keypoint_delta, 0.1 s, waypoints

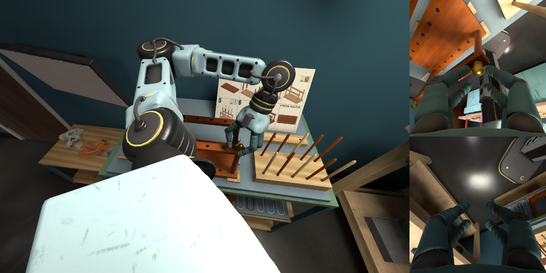R 490 318 -277, 0 100 1, -79 0 62, 27, tips 19 -21 131, 19 22 131, -19 21 131, -19 -21 131. L 103 386 269, -28 93 -24, 67 0 -74, 25, tips 19 20 131, 19 -21 131, -19 -20 131, -19 20 131. Base. Head 68 51. Camera 1404, 0 78 63, 100 0 0

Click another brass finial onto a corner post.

R500500500496500503503500498t500499500i500500500m500500500r500500500 L499497501502501499502501498t500499500i500501500m500500500r500500500 B500500500
